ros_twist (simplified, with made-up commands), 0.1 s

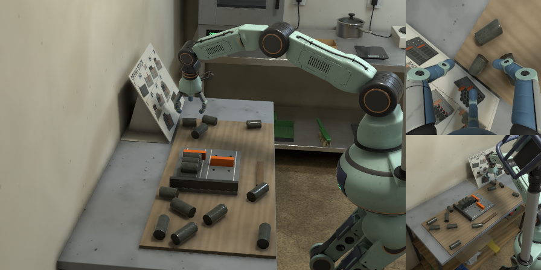R 620 -323 101, 2 -28 -96, -11 95 -28, 80, tips 0 -48 146, 42 24 146, -42 23 146. Base. Camera 373 1714 993, 9 -89 -44, -99 -10 2

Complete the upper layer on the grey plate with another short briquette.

twist: {linear: {x: 0.011, y: -0.057, z: -0.045}, angular: {x: -0.03, y: -0.01, z: 0.02}}
gripper: {position: 0.080}
thumb: {thumb_x: 0.000, thumb_y: 0.000, thumb_z: 0.000}
index: {index_x: 0.000, index_y: 0.000, index_z: 0.000}
middle: {middle_x: 0.000, middle_y: 0.000, middle_z: 0.000}
cmd_vel: {linear: {x: 0.000, y: 0.000}, angular: {z: 0.00}}
